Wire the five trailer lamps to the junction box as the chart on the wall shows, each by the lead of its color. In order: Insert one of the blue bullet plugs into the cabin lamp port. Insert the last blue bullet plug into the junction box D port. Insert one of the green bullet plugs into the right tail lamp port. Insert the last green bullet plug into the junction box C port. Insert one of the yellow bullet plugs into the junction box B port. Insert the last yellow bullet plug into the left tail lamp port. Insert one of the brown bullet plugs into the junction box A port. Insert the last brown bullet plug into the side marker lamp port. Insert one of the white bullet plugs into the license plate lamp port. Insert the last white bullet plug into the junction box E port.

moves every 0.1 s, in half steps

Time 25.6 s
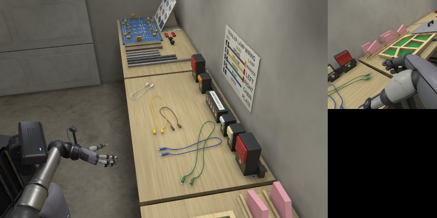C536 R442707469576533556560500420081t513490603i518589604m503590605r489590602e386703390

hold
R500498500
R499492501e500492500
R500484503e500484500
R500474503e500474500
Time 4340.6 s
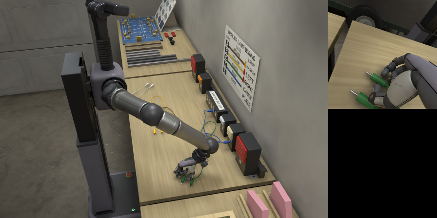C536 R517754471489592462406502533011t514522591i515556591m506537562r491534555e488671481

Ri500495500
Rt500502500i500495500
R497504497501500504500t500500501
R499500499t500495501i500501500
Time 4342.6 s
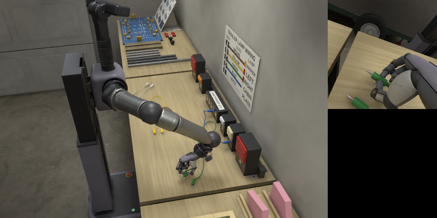C536 R519746470489592462403499524001t515529589i515548591m506538553r491536547e486667480

R544472518494434500500
R547484518494428500500
R548490519494426500500
R547490518494426497500
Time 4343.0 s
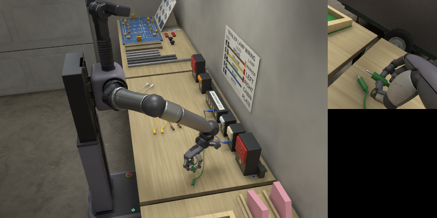C536 R528742473509590458403498477001t515529589i515548591m506538553r491536547e489662485

R547492518494428497500
R547492518496428496500
R547494518496428496500
R548494516496426496500
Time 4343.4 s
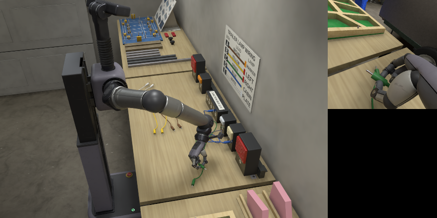C536 R538741476528589464422499437001t515529589i516548591m506538553r491536547e489658487

R548496516497426494500e486490492
R548496516497426494500e481494485
R548498516497426494500e478494482
R548498516497428494500
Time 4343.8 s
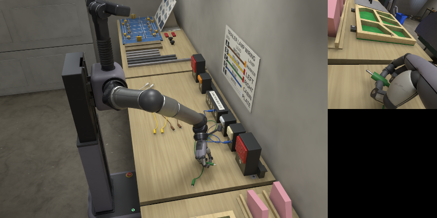C536 R547740479544587479458499409001t515529589i516548591m506538553r491536547e486656485

R550500517498428493500
R557504519500428494500t501512494i502488494r500501500
R565510519500430494500t501511495i502490495
R571522518500444494500t501513493i502487493
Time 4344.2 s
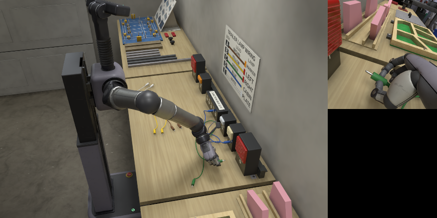C536 R557741482552586497495500400001t515529589i517548591m506538553r491536547e484656483

R572532517501462496500t502516491i502485491
R562530513500480497500t503518489i502484489
R545522510t504520487i504482487
R524510507t504522485i505480485
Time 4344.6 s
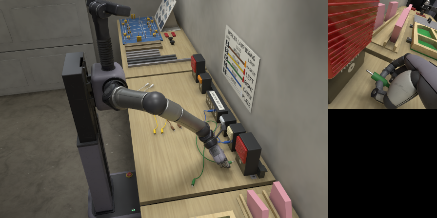C536 R569747485553585506512500401001t515529589i516548591m506538553r491537547e490660486

Rt503519488i504483488m500500499
Rt502514492i503487492m500501498r500500499
Rt501510495i502491495
Rt501509495
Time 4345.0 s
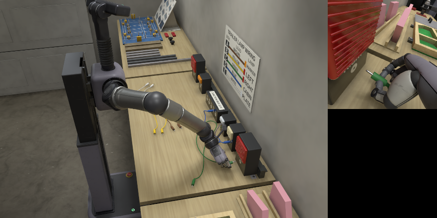C536 R569747485553585506512500401001t515529590i516548591m506539551r491537546e491661487

R499498501500498500500m500499501
R500498503500498503500
R503498503500498508500
R509498503499498516500
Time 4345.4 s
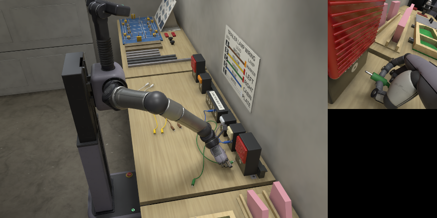C536 R569747485550586507513500401001t514529590i517548591m506538552r491537546e491660487

R513498504498498523500
R513498507496496524500
R513498507496496524500
R513498507497498517500
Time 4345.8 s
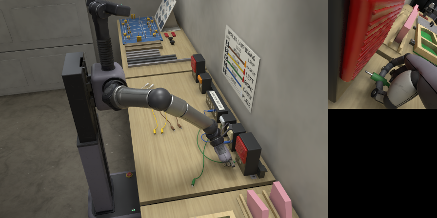C536 R571747486539592506515500401001t514529590i517548591m506538552r491537546e494660492

R513498504497498511500
R513498504
R513496504
R510498504500500500500t502510494r500500501
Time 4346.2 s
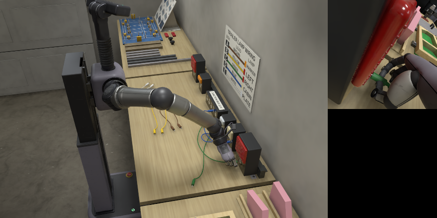C536 R574747486534594506516500401001t514529590i517548591m506538552r491537546e497660494

R507496504
R506496503t503511493i500490494
R509496503t504514492i501488493
Rt504516490i502486491
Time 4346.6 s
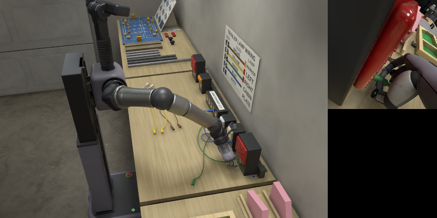C536 R575747486534594506516500401001t513529589i516548591m506538552r491537547e497661495

Rt505519489i503484490
Rt505521487i504483488
R506498503t506522484i505481486
hold
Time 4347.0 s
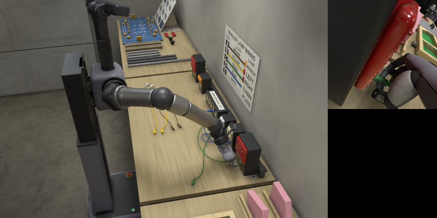C536 R575747486534594506516500401001t513529589i515548591m506538552r491537547e497661495

R503498503
R499498501
R492500500
R486500497
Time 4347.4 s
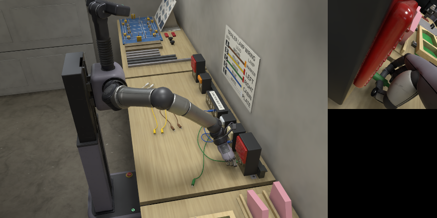C536 R574747486534594506516500401000t515530589i515548591m506538552r491537547e497661495

R484500499
R487498499t502518488i504483489
Rt501514492i503487493m500501499r500500499
Rt500509495i502491495
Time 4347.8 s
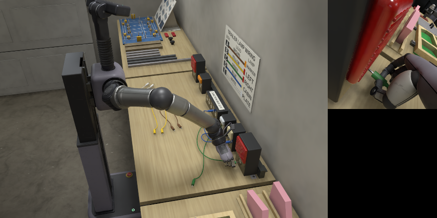C536 R572747486534594506516500401001t517530589i515548591m506538552r491537546e496660494

Ri502491495
hold
hold
R499496501500498500500m500499501r500500501
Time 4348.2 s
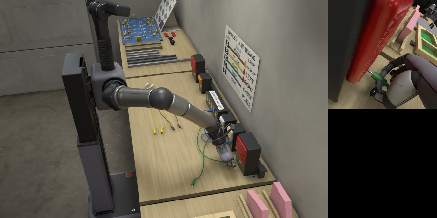C536 R572748486534594506516500401002t516529589i516548591m506539551r491537546e496660494

R501494501500494500500
R506494503
R509494503500494500500
R510496504
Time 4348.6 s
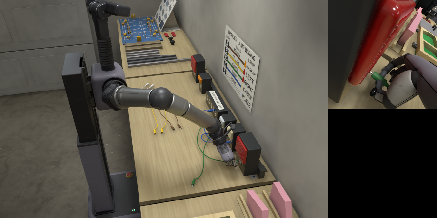C536 R573747486534594507519500402001t516529589i516548591m506538552r491537547e496660493

R510498504
R507498504
R507496504t501511495i501489494
R507496504t502513493i502487492
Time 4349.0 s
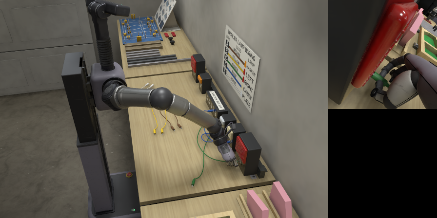C536 R574747486534594507519500402001t515529589i517548591m506538552r491537547e496660494

Rt503516491i502485490
Rt503518489i502483488
Rt504520487i504482487
Rt504522485i505480485
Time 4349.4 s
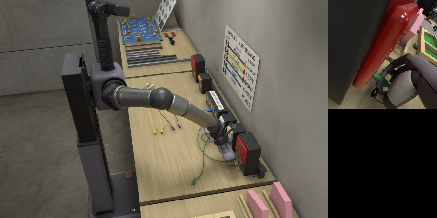C536 R574747486534594507519500402001t514530589i516548591m506538552r491537547e496660494

hold
R497498503t505523484i505478484
R490500502
R486500500
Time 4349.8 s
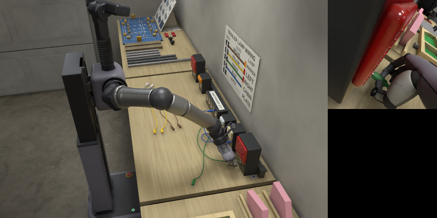C536 R574747486534594507520500402000t516530589i515547591m506538552r491537547e496660494

R484500499t503522485i505480485
R487498499t502518489i504483489m500501499r500500499
Rt501514492i503487492
Rt501512494i502489494
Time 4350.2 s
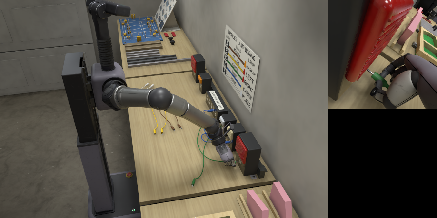C536 R572747486534594507520500402001t516529590i515547592m506539551r491537546e495659493

hold
Rm500499501r500500501
hold
hold
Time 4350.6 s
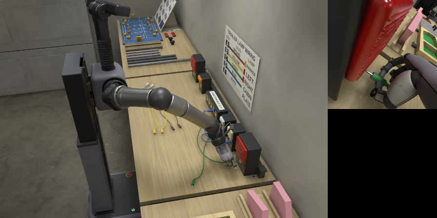C536 R572747486534594507520500402001t515529590i518547592m506538552r491537547e495659493

hold
R499496501499504501500
R500496503499508504500
R500496503499514507500
R501496504499516507500
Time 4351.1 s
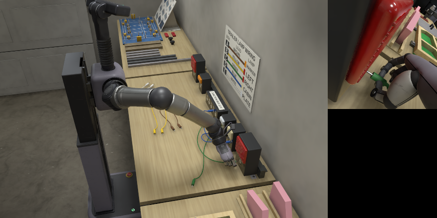C536 R572747486532595505515500401001t515529590i518547592m506538552r491537547e496660494

R504496504497514506500
R507498504499510504500
R510496504
R510498504
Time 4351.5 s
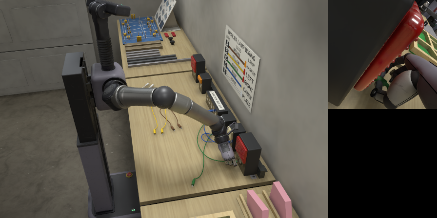C536 R573747486529596502508500400001t515529590i518547592m506538552r491537547e498661497

R509496503
R509496503t503514492i500488492
Rt504516490i501485490
Rt505518488i502483488
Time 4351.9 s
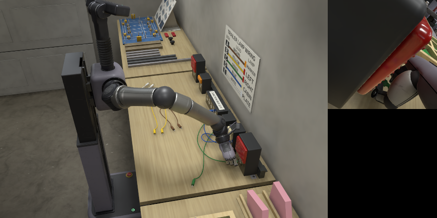C536 R574747486529596502508500400001t514529590i517547592m506538552r491537547e499661497

Rt505521486i503482487
Rt506523484i505480485
Rt506524482i505479483
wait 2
R497498500
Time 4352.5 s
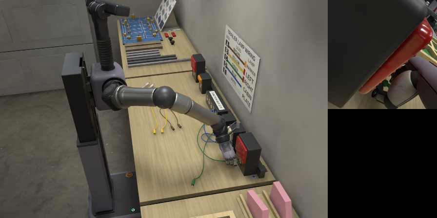C536 R574747486529596502508500400000t514530590i516547591m506538552r491537547e499661498

R490500499
R484500499
R483500497t504522484i505480485
Rt503518488i504483489m500501499r500500499
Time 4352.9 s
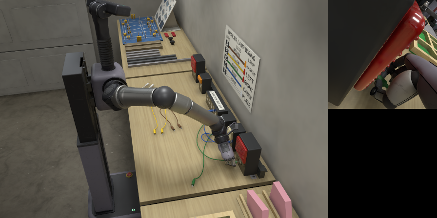C536 R573747486529596502508500400000t517530590i515547591m506538552r491537547e498660496

Rt502514492i503487493
R497498503t500511494i502490494
Ri502489494
Rm500499501
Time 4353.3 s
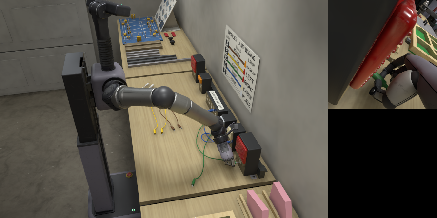C536 R572747486529596502508500400001t517529590i517548592m506539551r491537546e498660496

hold
hold
Ri499488492r500500501
R499498501499500501500
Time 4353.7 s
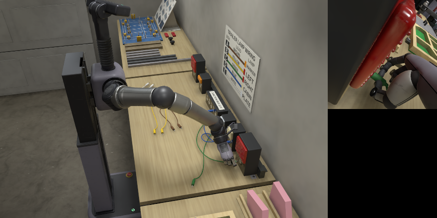C536 R572747486529596502508500400001t516529590i518548592m506538552r491537546e498660496

R499498501499498504500
R500498500499496507500i501489494
R500498500500496511500
R503498500499496513500
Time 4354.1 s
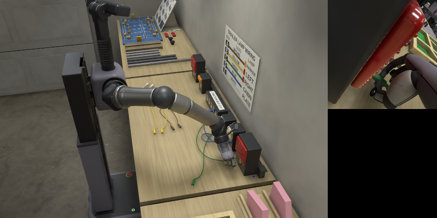C536 R572747486525597502510500400001t516529590i517548592m506538552r491537547e498661496

R506496503
R510496504499498504500
R510496504
R509498503
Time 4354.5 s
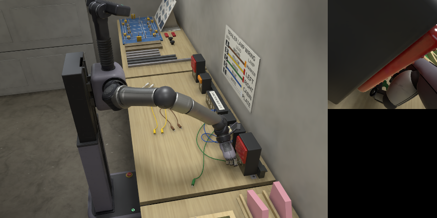C536 R574747486521598502511500401001t516529590i517548592m506538552r491537547e500662498

R506496503
R506496503
hold
hold
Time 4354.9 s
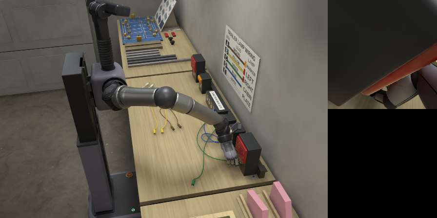C536 R575747486521598502511500401001t516529590i517548592m506538552r491537547e500662499

Rt502514492i501486491
Rt503517490i502484489
Rt503519488i503482487
Rt504521486i504481485
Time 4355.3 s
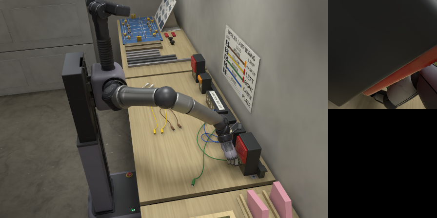C536 R575747486521598502511500401001t515529590i516547592m506538552r491537547e500662499

Rt504524483i505479483
R501498501500500494500
R504498501501500490500
R506498503503500483500
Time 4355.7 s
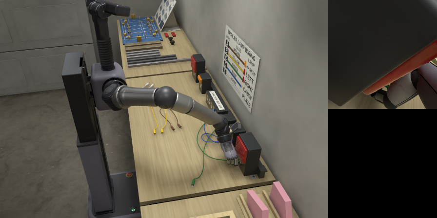C536 R575747486523597502512500401000t515529590i515547592m506538552r491537547e500662498

R509496505504500479500
R510496507502500480500
R513496510501500484500
R514496511
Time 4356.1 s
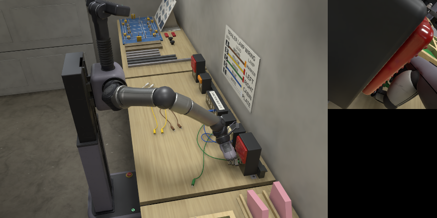C536 R576747487534594504511500401000t515530590i515548592m506538552r491537547e499661497

R517496514500500494500
R521496515
R524496518
R526494519
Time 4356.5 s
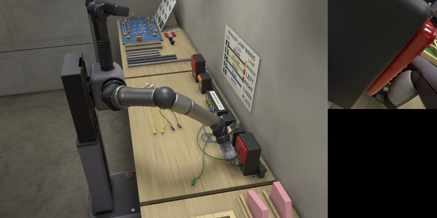C536 R577747487535593503510500401000t514530589i515548592m506538552r491537547e500662498

Rt505522484i506477481
R522496518
R513496515
R506496508
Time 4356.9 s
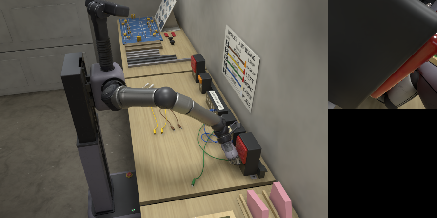C536 R578747487536593503510499401000t513531589i515549592m506538552r491537547e501663499

R497496503
R491496497500498503500
R490496496
R491496497
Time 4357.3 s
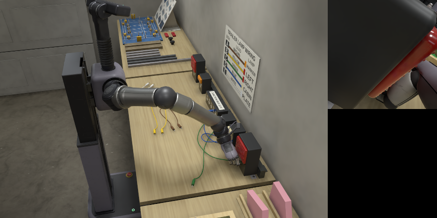C536 R578747487535594504511500401000t515531590i515549592m506538552r491537547e499662498

hold
R497496503499500499500
R501496504500500497500
hold
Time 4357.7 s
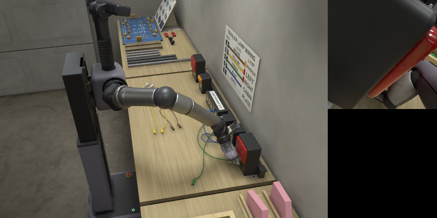C536 R578747487535594504512500401000t515530590i515548592m506538552r491537547e499662498

R500496503500502497500
hold
hold
hold
Rt501515490i503485490
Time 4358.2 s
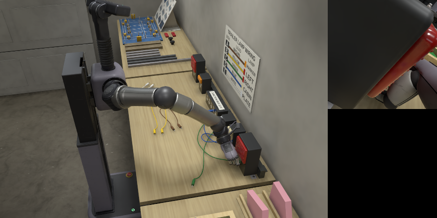C536 R578747487536593504511500401000t515530590i515548592m506538552r491537547e499662498

Rt500503499i500497499
Rt500499500i500501500
Rt501497500i500502500
Rt501496499i500503499
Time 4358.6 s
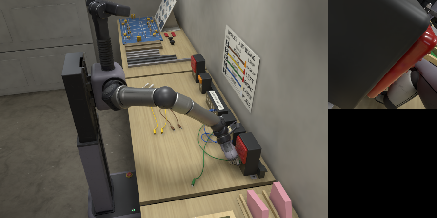C536 R578746487536593504511500401003t514528590i515551593m506538552r491537547e499662498

Rt500494500i499505499m500500502r500499501
Rt500494500i499507499m500499505r500499504
Ri499505500m500498506r500499504
Ri500502500m500499506r500499505
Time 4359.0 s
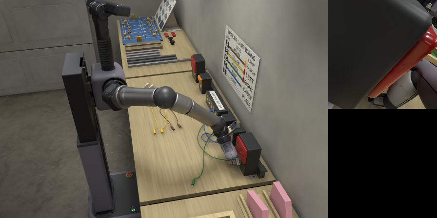C536 R578746487536593504511500401012t515522590i514557592m506536557r491535550e499662498

Rm500500505r500499504
R496494501r500499504
R489486500500500494500
R476474496501502487500
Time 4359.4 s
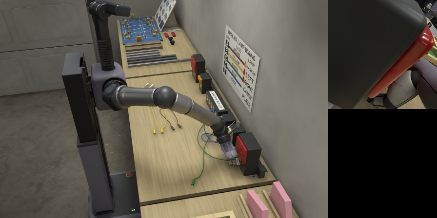C536 R578746487537593504511499401013t515521590i514557592m506536562r491534555e499661497

R456458494502510477500t500500501
R440454493502524474500m500500501
R438464493500544480500
R440482493498560487500
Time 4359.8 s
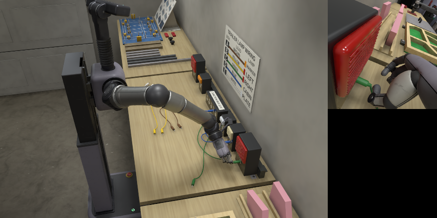C536 R571740486548588501502500400013t515521591i514557592m506536562r491534555e492655492

R446496493499570496500
R449500495499574499500
R449502495499574499500
R449502495499574499500
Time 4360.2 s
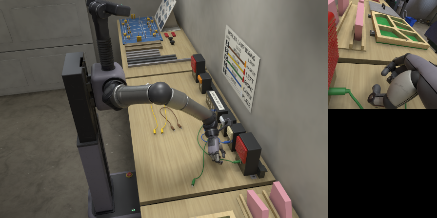C536 R561739483547586480461500408013t515521591i514557592m506536563r491534555e495655496

R450502494499572499500
R450502491499574499500
R452502492499572499500
R450502494499572499500
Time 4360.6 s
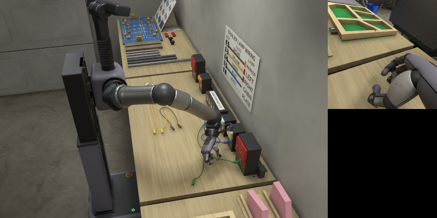C536 R551739481532585459421500438013t515521591i514557592m506536563r491534555e499658498

R450502494497572500500
R452502492497574500500
R452500492497574500500
R452502492499574499500
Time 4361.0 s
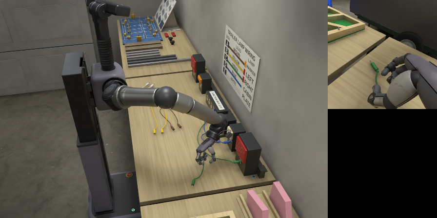C536 R542740479511584447402500479013t515521591i514557592m506536563r491534555e500663498

R452502490499572499500
R453506491500570500500
R456514491499566501500
R465522494499554501500
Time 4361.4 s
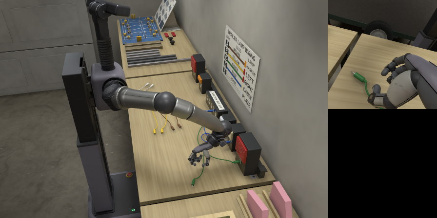C536 R534741477491584447401500517013t515521591i514557592m506536563r491534555e500667495

R474528495497536500500
R486526497500520500500
R494516500
hold
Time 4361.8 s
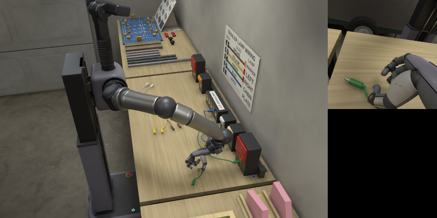C536 R529746476479584450408500539013t515521591i514557592m506536563r491534555e500671494

R499500501
hold
hold
R496504493499496499500
R494510483499492499500
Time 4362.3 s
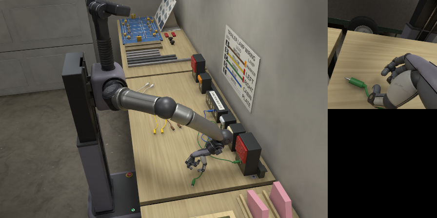C536 R529746476479584449407500538013t515521591i514557592m506536563r491534555e500672494

R491520466500486500500
R489526454500484500500
R488532455500486500500
R489532465500490500500
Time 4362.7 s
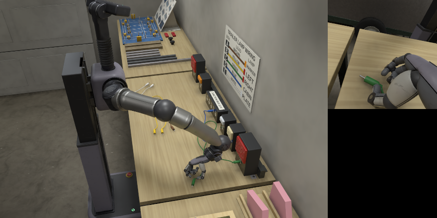C536 R528752468484584448404500529013t515521591i514557592m506536563r491534555e499674492

R494528480
R496520490
R499510496
hold
